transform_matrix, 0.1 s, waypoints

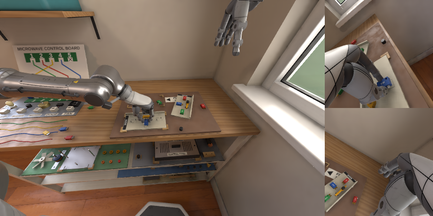R 537 -166 337, 0 0 -100, 100 0 0, 104, tips 9 -10 133, 25 112 135, 7 113 135, -11 113 131. L 470 105 45, 1 -1 -100, -22 98 -1, 4, tips 16 -37 134, 18 -65 136, 7 -48 68, -11 -46 60. Camera 138 6 416, 75 5 -66, 7 -100 0
right matrix: 0.000 1.000 -0.002 0.537 1.000 0.000 -0.001 -0.166 -0.001 -0.002 -1.000 0.337; gripper: 0.104; thumb: 0.009 -0.010 0.133; index: 0.025 0.112 0.135; middle: 0.007 0.113 0.135; ring: -0.011 0.113 0.131
left matrix: -0.976 -0.216 0.007 0.470 -0.216 0.976 -0.013 0.105 -0.004 -0.015 -1.000 0.045; gripper: 0.004; thumb: 0.016 -0.037 0.134; index: 0.018 -0.065 0.136; middle: 0.007 -0.048 0.068; ring: -0.011 -0.046 0.060

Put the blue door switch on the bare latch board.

right matrix: 0.000 1.000 -0.001 0.537 1.000 0.000 -0.001 -0.166 -0.001 -0.001 -1.000 0.337
left matrix: -0.978 -0.210 0.005 0.470 -0.211 0.977 -0.014 0.105 -0.002 -0.014 -1.000 0.041; gripper: 0.000; thumb: 0.018 -0.055 0.128; index: 0.020 -0.047 0.130; ring: -0.011 -0.046 0.061
